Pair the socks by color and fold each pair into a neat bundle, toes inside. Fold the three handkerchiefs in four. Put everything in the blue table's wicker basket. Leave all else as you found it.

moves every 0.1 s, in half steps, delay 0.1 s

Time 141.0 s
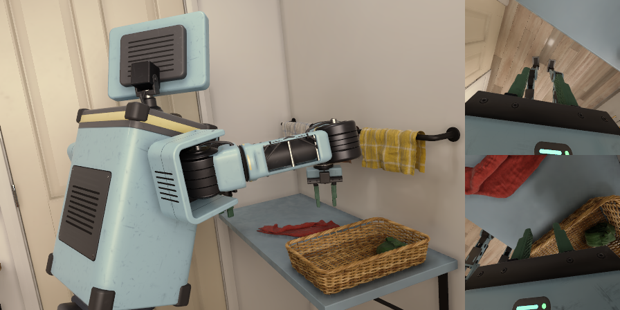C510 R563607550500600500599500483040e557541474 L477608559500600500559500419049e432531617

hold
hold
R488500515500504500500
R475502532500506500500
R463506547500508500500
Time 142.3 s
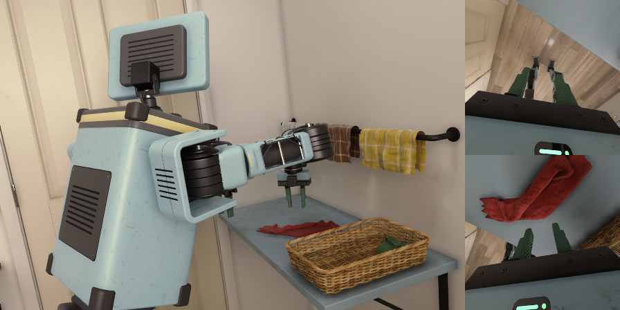C510 R540614577500600500592500462037e545546501 L477608559500600500559500419049e432531617

R451526547500512500500
R452528544502512499500
R451532542502514499497
R451538540500514500500
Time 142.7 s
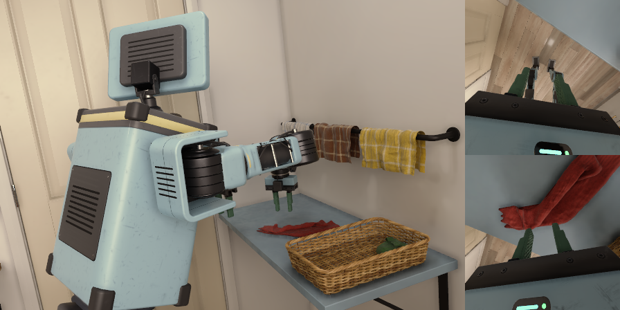C510 R529620587500600500588500453034e536550511 L477608559500600500559500419049e432531617

R452542540500512500500
R455542535500512500500
R461538528499510498500
R469530521501508497500
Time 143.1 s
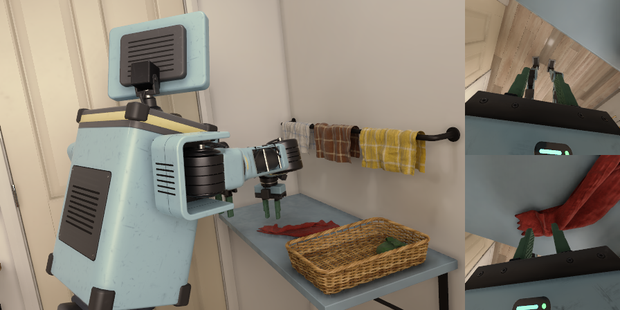C510 R519629594500600500584500445034e526556520 L477608559500600500559500419049e432531617

R478522516502506499500
R490510508
R497504503
hold
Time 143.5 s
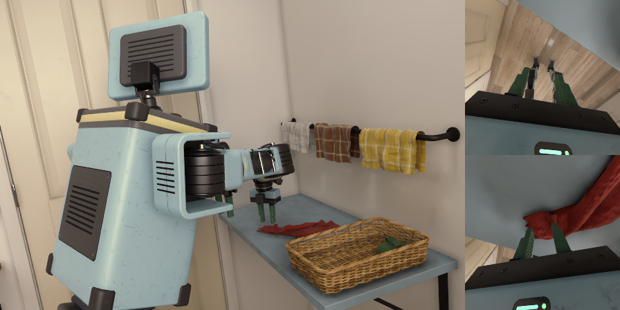C510 R516632597501600500582500443034e523558522 L477608559500600500559500419049e432531617

hold
R497506499499500498500
R497512499497500497497
R496516499497500497500
R498516501497500497500
